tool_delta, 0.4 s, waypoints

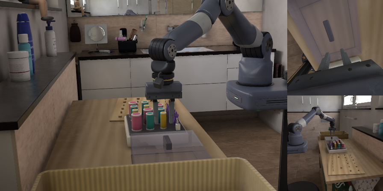R 55 332 1063, 0 100 0, -100 0 -8, 36. Base. Camera 1256, -1 23 97, 100 3 0

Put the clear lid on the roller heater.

R501500500500500500500 B502570500
